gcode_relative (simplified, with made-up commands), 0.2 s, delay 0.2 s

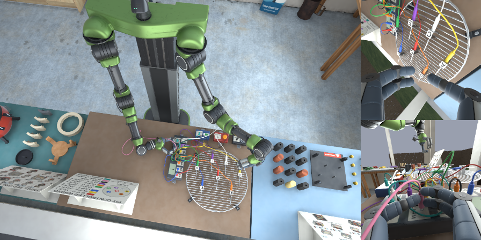R 389 188 917, 10 100 0, 99 -10 4, 1, tips 0 -9 126, 12 8 130, -12 10 130. L 496 590 1049, 34 -50 -79, -24 77 -59, 22, tips 0 20 129, 12 -19 131, -12 -19 130. Base. Camera 838 286 2389, -40 -6 -91, -14 99 0

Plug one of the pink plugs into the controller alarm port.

T1 G91 G1 X-0.3 Y-0.3 Z-3.2 A0.0 B0.0 C0.0 S0.0
